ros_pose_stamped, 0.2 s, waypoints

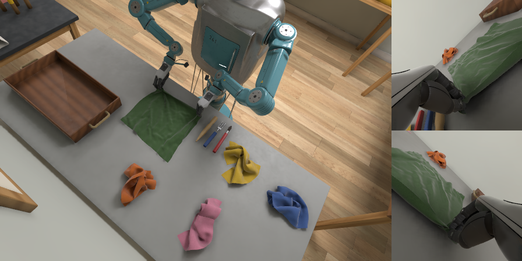R 371 -186 835, 24 0 -97, 97 0 24, 0, tips 16 43 122, 21 56 124, 5 57 123. L 368 86 837, 25 0 -97, -97 -1 -25, 0, tips 14 -40 125, 21 -49 125, 3 -48 126. Base. Camera 949 357 1792, -44 -20 -87, -60 79 12
right_pose: {position: {x: 0.3706, y: -0.1862, z: 0.8353}, orientation: {x: 0.700, y: 0.703, z: 0.087, w: 0.086}}
right_gripper: {position: 0.0000}
right_thumb: {thumb_x: 0.0158, thumb_y: 0.0426, thumb_z: 0.1224}
right_index: {index_x: 0.0210, index_y: 0.0558, index_z: 0.1241}
right_middle: {middle_x: 0.0046, middle_y: 0.0566, middle_z: 0.1235}
left_pose: {position: {x: 0.3684, y: 0.0863, z: 0.8365}, orientation: {x: -0.704, y: 0.699, z: -0.089, w: 0.086}}
left_gripper: {position: 0.0000}
left_thumb: {thumb_x: 0.0139, thumb_y: -0.0400, thumb_z: 0.1252}
left_index: {index_x: 0.0214, index_y: -0.0490, index_z: 0.1252}
left_middle: {middle_x: 0.0032, middle_y: -0.0477, middle_z: 0.1257}
base: {forward: 0.0000, left: 0.0000, turn_left: 0.000}

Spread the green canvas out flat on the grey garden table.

right_pose: {position: {x: 0.3551, y: -0.1859, z: 0.8265}, orientation: {x: 0.702, y: 0.704, z: 0.076, w: 0.076}}
right_gripper: {position: 0.0003}
right_thumb: {thumb_x: 0.0166, thumb_y: 0.0475, thumb_z: 0.1204}
right_index: {index_x: 0.0206, index_y: 0.0511, index_z: 0.1224}
right_middle: {middle_x: 0.0046, middle_y: 0.0560, middle_z: 0.1232}
left_pose: {position: {x: 0.3530, y: 0.0865, z: 0.8274}, orientation: {x: -0.705, y: 0.701, z: -0.073, w: 0.077}}
left_thumb: {thumb_x: 0.0170, thumb_y: -0.0566, thumb_z: 0.1197}
left_index: {index_x: 0.0198, index_y: -0.0384, index_z: 0.1209}
left_middle: {middle_x: 0.0041, middle_y: -0.0434, middle_z: 0.1233}
base: {forward: 0.0000, left: -0.0001, turn_left: 0.000}
